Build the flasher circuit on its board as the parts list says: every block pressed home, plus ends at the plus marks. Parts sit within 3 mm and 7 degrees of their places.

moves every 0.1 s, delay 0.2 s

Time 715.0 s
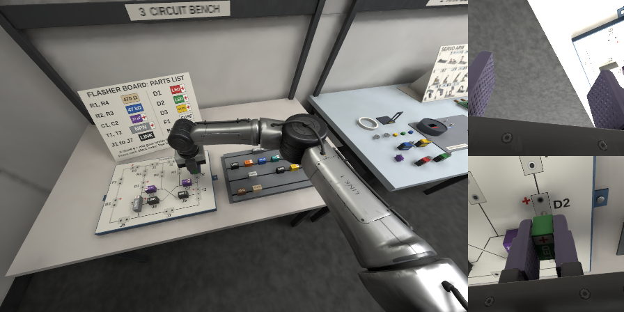C552 R463629332501600500598500521017e543573319 L360576266500600501542500591094e370551187 E475552

hold
hold
hold
R501502500
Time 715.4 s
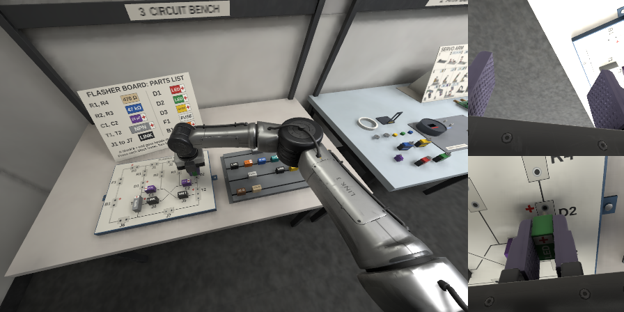C552 R462632333500600500598500521017e542575319 L360577266500600501543500591094e370551187 E475552

R501505500
R500506500
R500506500
R500506500501499500500
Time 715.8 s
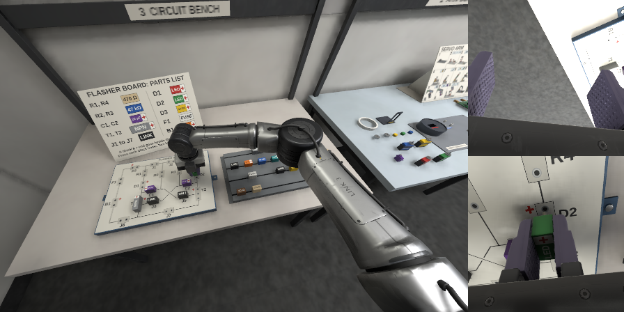C552 R463633333500600500598500521017e542576319 L360577266500600501543500591094e370551187 E475552

R500506500
R500507500500500500500
R500506500
R500506500
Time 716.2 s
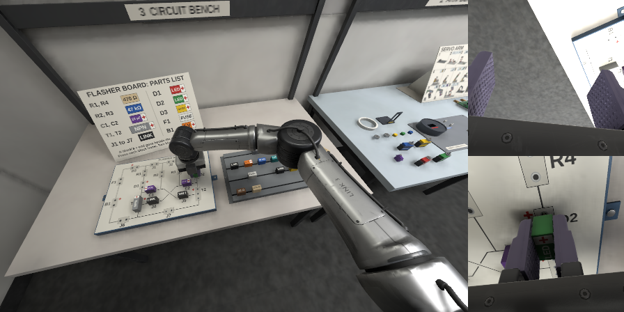C552 R463635333500600501598500522017e542577319 L360577266500600501542499591094e370551187 E475552

R500506500
R500506500
R500509500
R500511500
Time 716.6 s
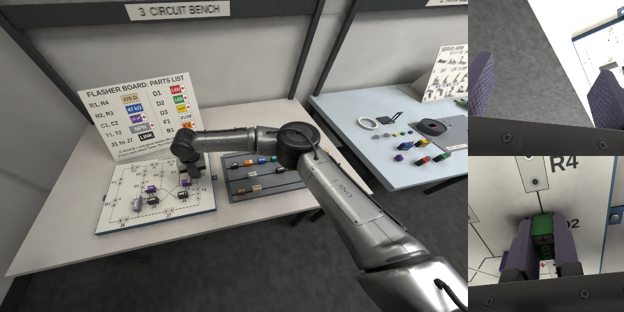C552 R463637333500600500598500521017e542578319 L360577266500600501543499591094e370550187 E475552

R500513500
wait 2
R499507500500500500510
R499501500
R499500500
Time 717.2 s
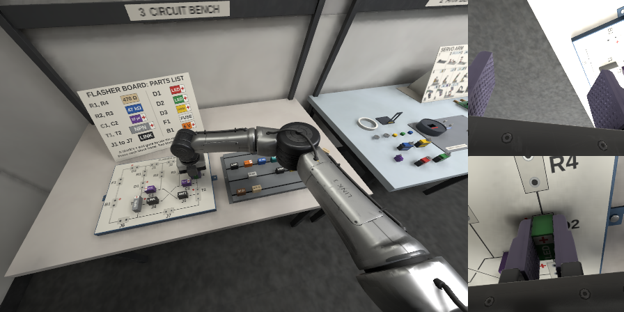C552 R463637333500600500598500521017e542579319 L360577266500600501543499591094e370551187 E475552

hold
hold
R500499500
R501493500
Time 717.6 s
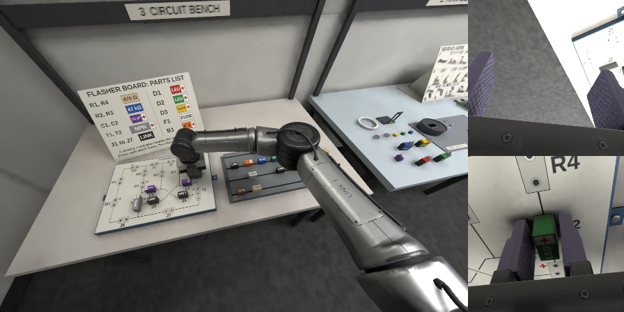C551 R462635335500600500598500521027e542576320 L360574268500600501543499590094e369548189 E475552

R502486500
R510475502500501500500
R523470503500504500507e524479507
R543476505500513500500
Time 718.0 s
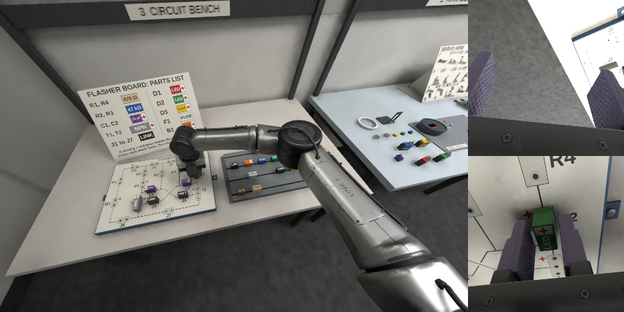C551 R463631334500600500598500521027e542575320 L360574268500600501543500590094e369548189 E475552

R559489505500522499500
R568497506500527500500
R569500506500528500500
R569501506499529500500e565498495
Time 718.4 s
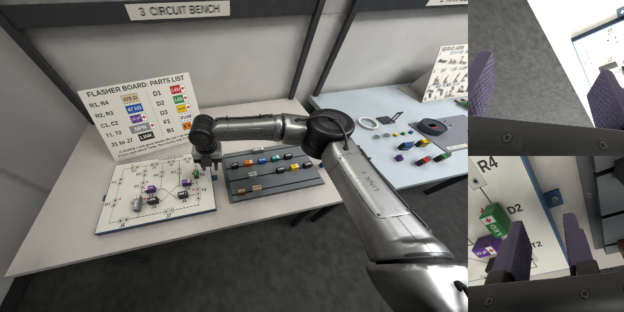C551 R485623336500600501600500494034e566568324 L360574268500600501543499590094e369548189 E475552

R569501506499530499500e564496490
R569500507499530500500e562498486
R569501506499529500500e561499481
R569500506500529500500
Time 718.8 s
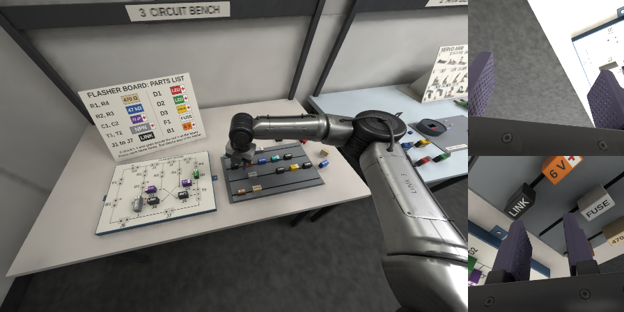C552 R510626337500600501591500459034e587571320 L360577266500600501543499591094e370551187 E475552

R568501506500529499500
R568500506500529499500
R568501506499529500500
R568500506500529500500
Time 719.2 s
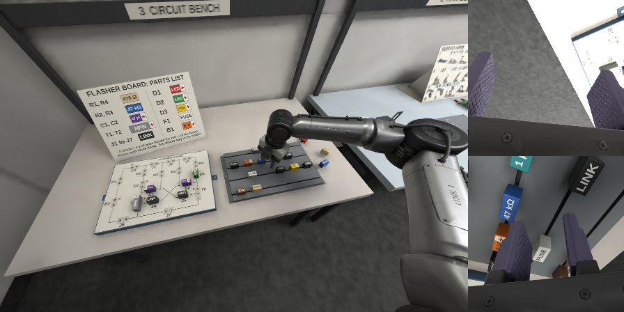C551 R542622342500600501562501421034e617568309 L360574268500600501543499590094e369548189 E475552

R565500506500527499500
R557502505500522499500e532500470
R547504505500516500500e525500475
R532506503500508500500e515501484
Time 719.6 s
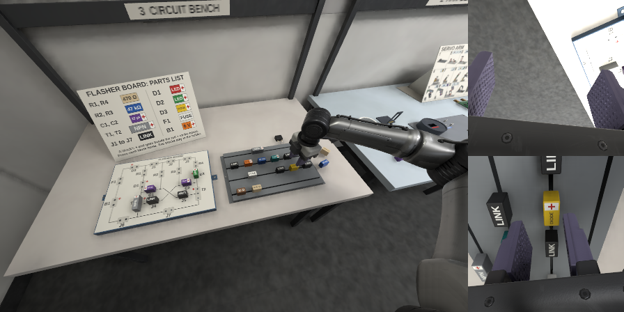C551 R569623344500600500528500404034e634569295 L360574268500600501543499590094e369548189 E475552

R518508501500503500500e509502491
R507505501e503500497
hold
hold
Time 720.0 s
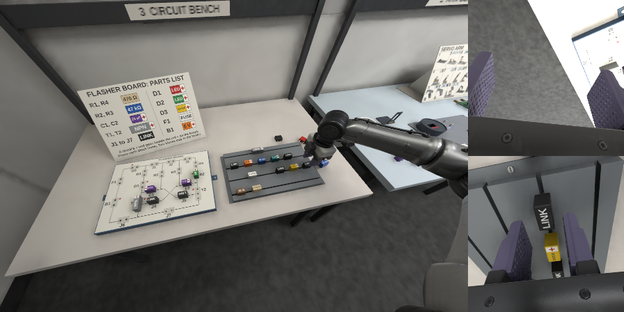C551 R578626345500600500520501402034e638570290 L360574268500600501543500590094e369548189 E475552

hold
R500507500
R499514500500500500494
R499520500
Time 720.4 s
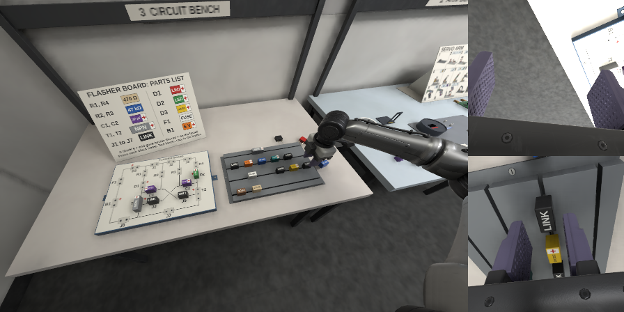C552 R578628344500600501521501402034e639572289 L360577266500600501543500591094e370551187 E475552

R499520500500501500500
R500516500
R500510500500500500500
R500505500
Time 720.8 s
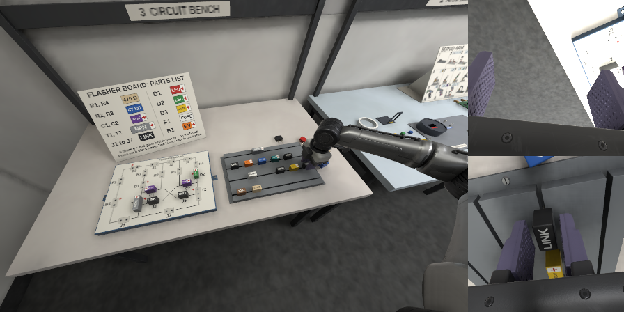C552 R578637344500600500520500402028e638574290 L360577266500600501542500591094e370551187 E475552

R500502500500500500472
hold
hold
hold
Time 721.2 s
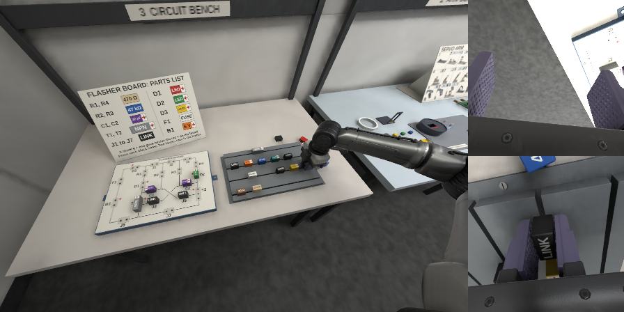C552 R578638344500600500521500402018e638574291 L360577266500600501542500591094e370551187 E475552

R500499500
R500493500
R499485500
R492474497
R481467493
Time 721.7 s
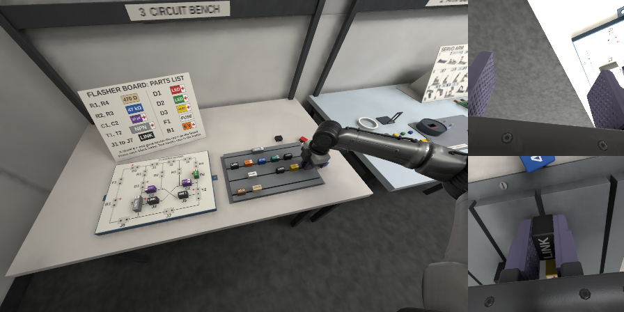C552 R578636344500600500520500402017e638574290 L360577266500600501542500591094e370551187 E475552

R461472487
R445484482e476493525 Le500501500
R435495478e468495531
R435499477e463497532
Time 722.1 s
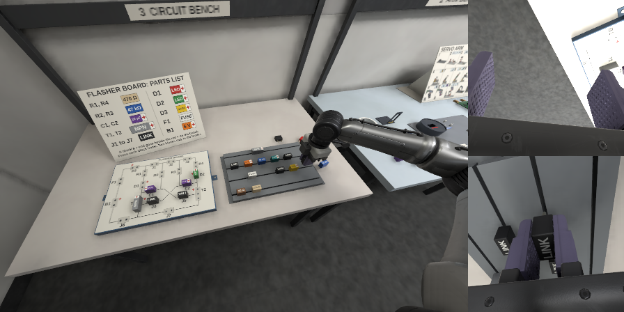C552 R567625340500600501520501402017e633571296 L360577266500600501543500591094e370551187 E475552

R435501477e456498533
R435500478e452496532
R435500478
R435500477
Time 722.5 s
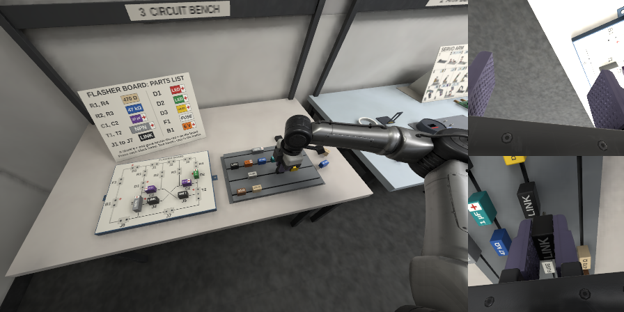C552 R540624330500600500520500402017e615570309 L360577266500600501543500591094e370551187 E475552

R435500477
R436500477
R436500478e437499516
R435500478500499500500e434498511
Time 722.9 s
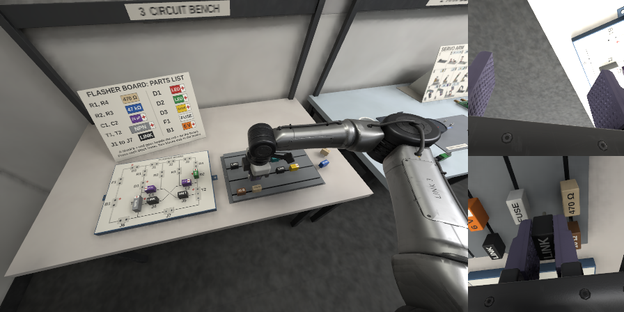C551 R513622322500600500520500402017e591568320 L360574268500600501543500590094e369548189 E475552

R435500477e433498507
R436501476e432501501
R435498477
R435501478
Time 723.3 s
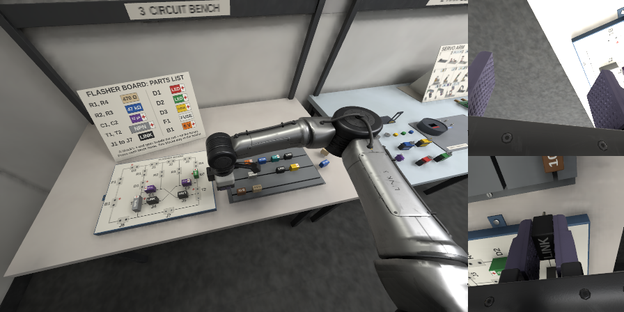C551 R489622314501600500521500402017e570567323 L360574268500600500543500590094e369548189 E475552

R435498478
R437502478e437502482
R445509481
R457515485
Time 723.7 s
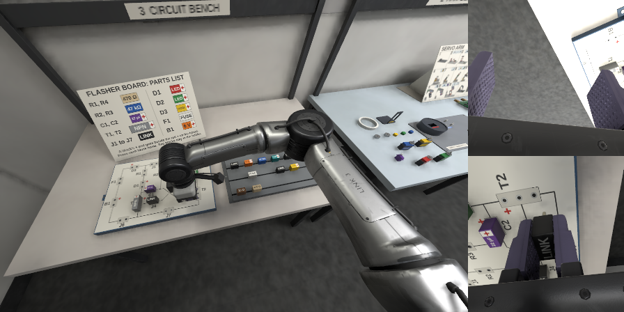C551 R459621304501600500521500402017e535568318 L360573268500600501543500590094e369548189 E475552

R475519492
R490516497
R499509501
R501503501
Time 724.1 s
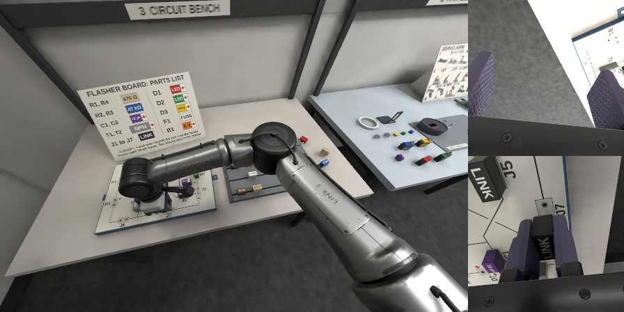C551 R443628298501600500521500402017e523572313 L360574268500600501543500590094e369548189 E475552

hold
hold
R500501500
R500503500
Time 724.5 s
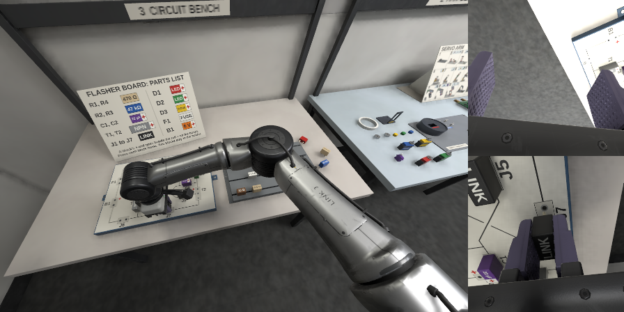C551 R443629298500600500521500402017e523573313 L360574268500600501543500590094e369548189 E475552

R500505500500500501500
R500506500
R500506500
R500506500
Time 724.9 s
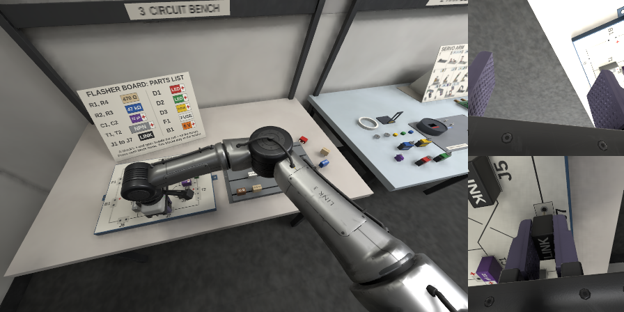C551 R443630298500600500521500402017e523574313 L360574268500600501543500590094e369548189 E475552

R500506500
R500506500
R500506500
R500506500
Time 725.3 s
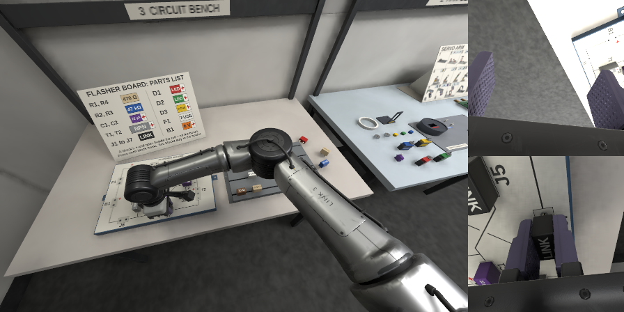C551 R443633298500600500521500402017e523576313 L360574268500600501543500590094e369548189 E475552

R500506500
R500507500
R500509500
R500512500
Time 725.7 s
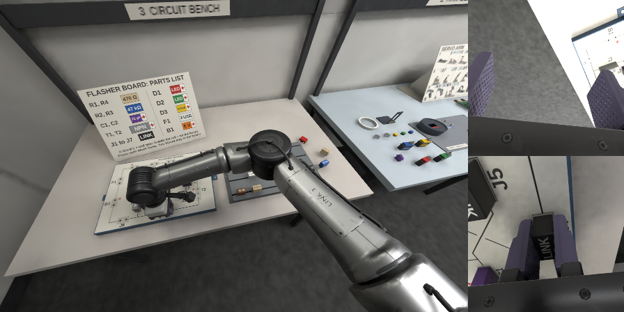C551 R443634298499600500521500402017e523576313 L360574268500600501543499590094e369548189 E475552

R500513500
R500513500
hold
R500500499
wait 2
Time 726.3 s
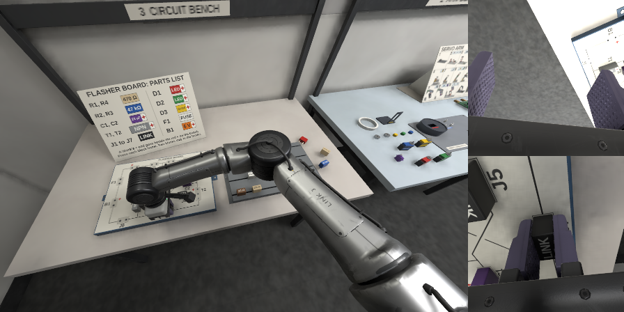C551 R443635298500600500521500402017e523577313 L360574268500600501543499590094e369548189 E475552

hold
hold
hold
R500500500500500500510
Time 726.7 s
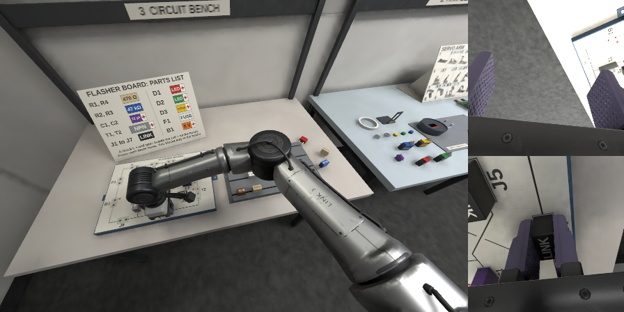C551 R443634298500600500521500402017e523577313 L360573268500600501543499590094e369548189 E475552

hold
hold
hold
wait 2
R500497501
